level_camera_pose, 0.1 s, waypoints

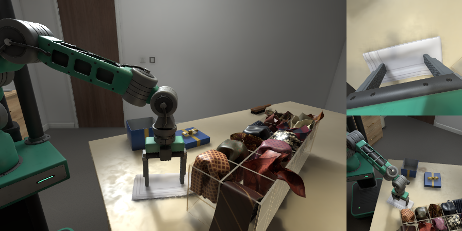R -22 397 491, 0 100 0, 99 0 12, 100. Camera 1321, 0 34 94, 100 -1 0
R494599373500600500599500512100

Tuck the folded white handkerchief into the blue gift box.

R494600373500600500599500513100
